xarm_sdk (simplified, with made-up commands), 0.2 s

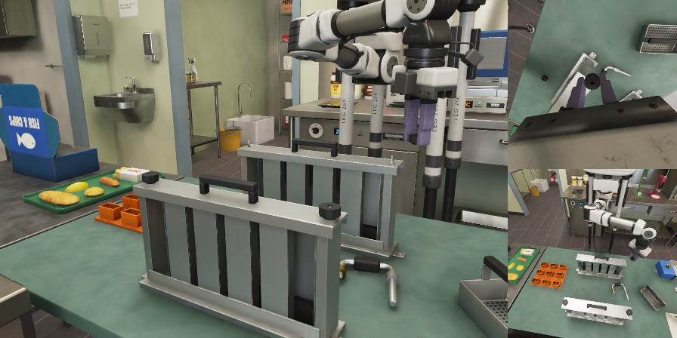R 740 291 236, -2 -3 -100, 55 83 -4, 26. Base. Camera 1484 522 387, -75 -61 -27, -63 78 -3
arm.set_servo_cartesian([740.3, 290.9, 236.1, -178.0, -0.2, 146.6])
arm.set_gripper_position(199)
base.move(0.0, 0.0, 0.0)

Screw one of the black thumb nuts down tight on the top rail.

arm.set_servo_cartesian([742.7, 282.4, 235.1, -178.0, -0.2, 167.6])
arm.set_gripper_position(0)
base.move(0.1, 0.0, 0.0)
